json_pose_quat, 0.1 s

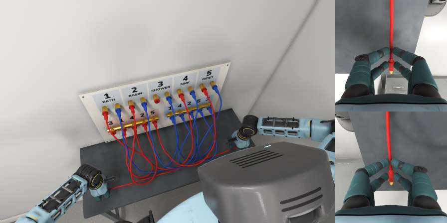R 354 -317 54, 0 0 -100, 100 -1 0, 2, tips 19 -10 129, 19 7 127, -19 12 129, -19 -12 129. L 338 349 53, 0 1 -100, -100 -2 0, 3, tips 19 9 129, 19 -10 129, -19 -12 130, -19 12 130. Base. Camera 53 144 970, 55 -18 -82, -29 -96 1
{"right": {"position": [0.354, -0.317, 0.054], "rotation": [0.000, -0.711, -0.703, 0.000], "gripper": 0.002, "thumb": [0.019, -0.010, 0.129], "index": [0.019, 0.007, 0.127], "middle": [-0.019, 0.012, 0.129], "ring": [-0.019, -0.012, 0.129]}, "left": {"position": [0.338, 0.349, 0.053], "rotation": [0.004, -0.713, 0.701, 0.002], "gripper": 0.003, "thumb": [0.019, 0.009, 0.129], "index": [0.019, -0.010, 0.129], "middle": [-0.019, -0.012, 0.130], "ring": [-0.019, 0.012, 0.130]}, "base": [0.000, 0.000, 0.000]}

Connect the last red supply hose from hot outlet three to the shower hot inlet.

{"right": {"position": [0.327, -0.317, 0.066], "rotation": [0.001, -0.689, -0.725, 0.001], "gripper": 0.000, "thumb": [0.019, 0.007, 0.120], "index": [0.019, -0.016, 0.113], "middle": [-0.019, -0.017, 0.113], "ring": [-0.019, 0.018, 0.111]}, "left": {"position": [0.314, 0.347, 0.065], "rotation": [0.003, -0.690, 0.723, 0.003], "gripper": 0.000, "thumb": [0.019, -0.009, 0.119], "index": [0.019, 0.019, 0.111], "middle": [-0.019, 0.019, 0.111], "ring": [-0.019, -0.018, 0.112]}}
